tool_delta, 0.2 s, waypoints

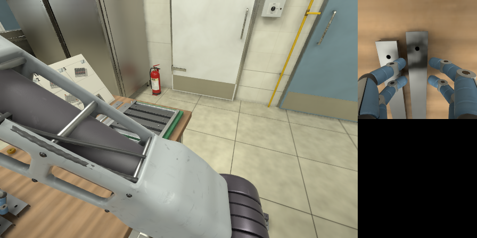R -545 506 188, 0 100 0, -36 0 -93, 39, tips 19 -27 146, 18 28 146, -18 27 147, -18 -27 146. Base. Camera 535, 0 62 79, 100 0 0

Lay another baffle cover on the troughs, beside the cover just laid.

R500500509500500500493t500504500i500496500m500495500r500505500 B500500500
